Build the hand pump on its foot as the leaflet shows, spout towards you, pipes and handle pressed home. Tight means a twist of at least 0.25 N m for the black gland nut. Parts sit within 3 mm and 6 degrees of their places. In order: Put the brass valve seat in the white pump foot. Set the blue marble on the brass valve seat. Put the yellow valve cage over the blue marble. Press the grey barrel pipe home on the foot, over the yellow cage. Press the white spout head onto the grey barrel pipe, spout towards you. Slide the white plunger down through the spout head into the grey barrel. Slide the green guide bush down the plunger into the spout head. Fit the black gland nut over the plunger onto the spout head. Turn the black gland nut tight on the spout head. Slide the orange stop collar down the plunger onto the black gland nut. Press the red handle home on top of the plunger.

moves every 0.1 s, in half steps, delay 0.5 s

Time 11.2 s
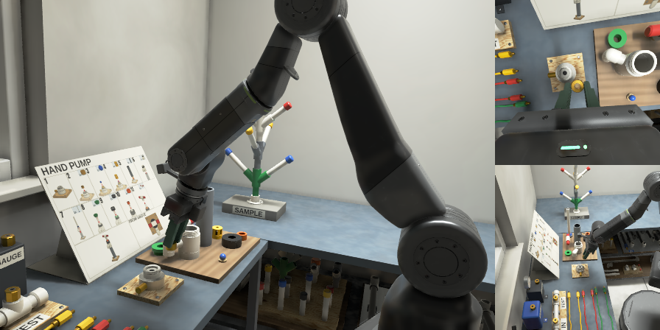C511 R457591462469594512537500593025e521467416

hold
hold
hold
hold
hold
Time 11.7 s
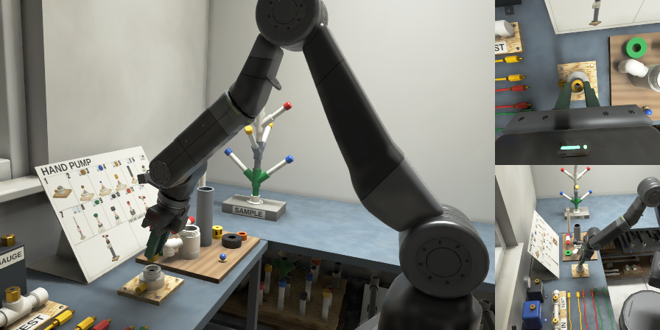C511 R451596459468594512535499594025e517469416

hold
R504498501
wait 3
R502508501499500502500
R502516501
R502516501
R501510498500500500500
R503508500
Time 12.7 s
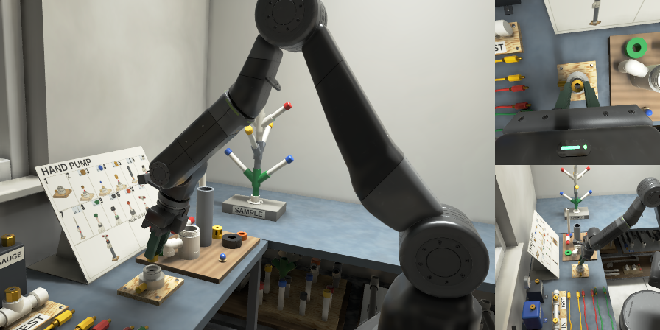C511 R452595459468594512535499594025e518469416

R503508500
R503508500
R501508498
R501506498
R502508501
